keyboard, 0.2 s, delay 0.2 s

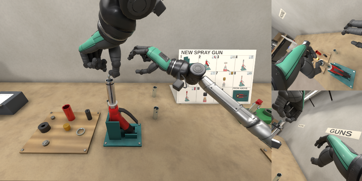R -3 197 446, -76 49 42, -43 -87 25, 45, tips 15 17 124, 23 77 125, 6 77 125, -10 40 66, -22 39 59. L -83 167 306, -6 100 6, 76 8 -64, 7, tips 17 -31 107, 18 -62 108, 6 -44 74, -10 -40 66, -21 -39 60. Base. Head 0 22. Camera 1208, 0 59 81, 100 0 0

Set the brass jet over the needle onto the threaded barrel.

L> r1
